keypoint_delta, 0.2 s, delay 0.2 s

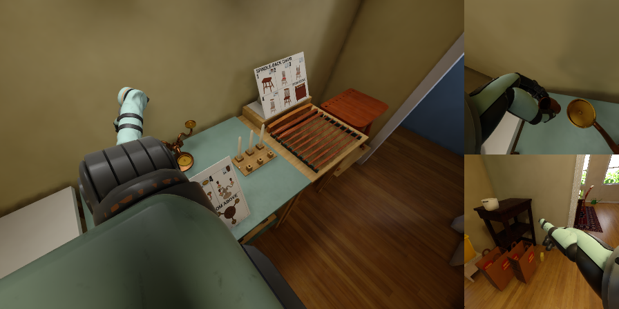R 646 448 -482, 56 67 49, 65 0 -76, 0, tips 54 81 67, 19 68 88, 4 70 94. L -441 537 566, 1 100 1, 100 -1 -3, 23, tips 14 -20 104, 20 -56 105, 6 -56 105. Base. Head 54 50. Camera 786, 0 77 64, 100 0 0

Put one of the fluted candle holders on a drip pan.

R500500500t500500500i500500500m500500500 L518501527485499506517499488t501487497i499506499m500507497 B500500500 E500500
